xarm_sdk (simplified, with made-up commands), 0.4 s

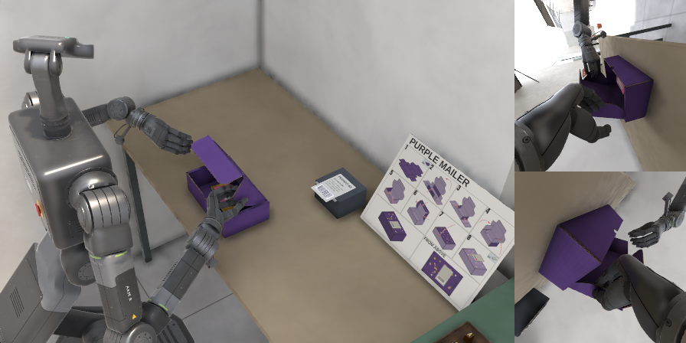R 432 -104 900, 100 9 2, -9 99 -12, 0, tips 16 34 123, 21 46 124, 5 46 121, -11 52 119, -27 49 109. L 386 168 929, 85 -22 -47, 21 97 -8, 38, tips 15 -21 125, 21 -73 126, 4 -73 125, -12 -74 121, -27 -76 109. Base. Camera -180 -1239 2166, 38 64 -67, 86 -51 0
right.set_servo_cartesian([431.8, -104.1, 900.2, -78.2, 83.2, -73.0])
right.set_gripper_position(0)
right.move_thumb(15.5, 34.3, 123.1)
right.move_index(20.8, 46.0, 124.2)
right.move_middle(4.6, 46.3, 121.4)
right.move_ring(-11.4, 51.6, 119.3)
right.move_little(-27.4, 48.9, 109.2)
left.set_servo_cartesian([385.8, 167.7, 929.1, -170.6, 61.3, 176.0])
left.set_gripper_position(333)
left.move_thumb(15.3, -20.7, 124.6)
left.move_index(21.0, -73.5, 125.7)
left.move_middle(3.9, -73.1, 125.2)
left.move_ring(-12.2, -74.1, 121.2)
left.move_little(-27.3, -75.9, 109.4)
base.move(0.0, 0.0, 0.0)

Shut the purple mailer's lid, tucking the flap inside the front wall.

right.set_servo_cartesian([432.1, -104.8, 897.4, -81.7, 83.1, -76.5])
right.move_thumb(19.5, 69.4, 105.6)
right.move_index(16.8, 15.9, 104.1)
right.move_middle(4.4, 42.8, 119.3)
right.move_ring(-11.4, 51.5, 119.3)
right.move_little(-27.9, 49.4, 109.0)
left.set_servo_cartesian([395.1, 169.9, 992.8, -163.0, 31.7, 199.2])
left.set_gripper_position(423)
left.move_thumb(15.2, -15.5, 124.6)
left.move_index(21.0, -77.6, 125.7)
left.move_middle(3.8, -77.8, 125.6)
left.move_ring(-12.9, -78.2, 121.3)
left.move_little(-27.3, -81.5, 109.4)
base.move(0.1, 0.1, 0.0)
